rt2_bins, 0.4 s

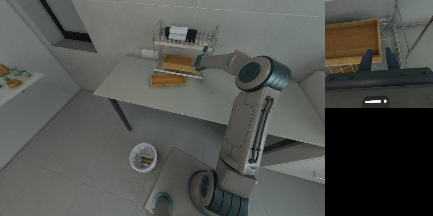R 768 308 929, 78 20 -59, 23 -97 -3, 30. Base. Head 29 55. Camera -13 185 1413, 50 28 -82, 48 -88 0

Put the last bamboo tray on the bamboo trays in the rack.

0 62 126 131 128 124 148 185 128 128 128 128 128
